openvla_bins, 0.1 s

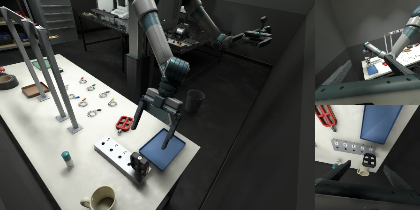R -33 114 562, -37 90 22, 82 43 -37, 128. L 458 -326 791, -75 42 -50, -66 -45 60, 128. Camera 642, 10 -76 -64

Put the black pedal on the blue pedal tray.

128 128 128 128 128 128 255 128 128 128 128 128 128 255
